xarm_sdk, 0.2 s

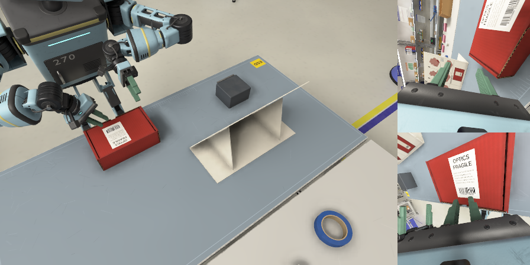R 517 -43 134, 7 53 -85, 3 -85 -53, 22. L 501 117 169, 91 -1 -42, -42 0 -91, 60. Base. Camera 1236 -95 879, -50 34 -80, 56 83 0
right.set_servo_cartesian([517.1, -43.3, 134.1, -148.1, -4.5, -0.6])
right.set_gripper_position(170)
left.set_servo_cartesian([500.9, 117.0, 169.0, -114.7, -0.3, -90.3])
left.set_gripper_position(464)
base.move(0.0, 0.0, 0.0)

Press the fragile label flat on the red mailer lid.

right.set_servo_cartesian([511.1, -86.3, 154.1, -148.1, -4.4, -0.7])
right.set_gripper_position(423)
left.set_servo_cartesian([500.9, 116.7, 168.7, -114.8, -0.3, -90.3])
base.move(-0.1, -0.1, 0.0)
